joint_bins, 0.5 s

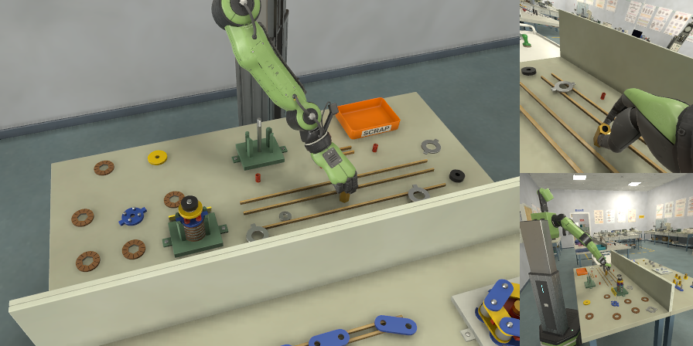R joints -42 53 81 -8 94, 255 -520 853, 18 21 -96, 75 -67 0, 8, tips 15 31 124, 15 64 125, 7 44 67, -10 40 59. Torso joints 882. Base. Camera 287 -1359 1749, -20 66 -72, 96 28 -1

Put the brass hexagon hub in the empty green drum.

122 135 132 130 130 0 128 128 128 128 128 128 128 129 125 128 130 126 128 128 128 128
